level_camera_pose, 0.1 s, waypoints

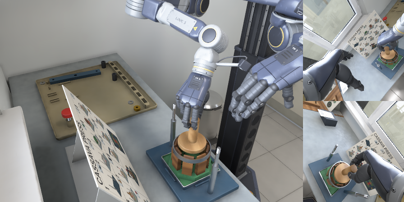R 123 509 598, 0 100 0, -54 0 -84, 20, tips 16 29 125, 24 64 126, 5 64 125, -10 43 56, -22 42 51. L 224 334 440, 0 100 0, 99 0 14, 96, tips 15 12 123, 21 -106 124, 4 -106 125, -13 -107 122, -28 -104 102. Base. Camera 725, 0 59 81, 100 1 0
R531627399500600500446500416020t500500500i500500500m500500500r500500500l500500500 L556583360500600500599500514096t500500500i500500500m500500500r500500500l500500500 B500500500

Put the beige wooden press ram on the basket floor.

R531629400500600500446500416006t503521494i498487496m500491496l501499501 L556583360499600500599501514096
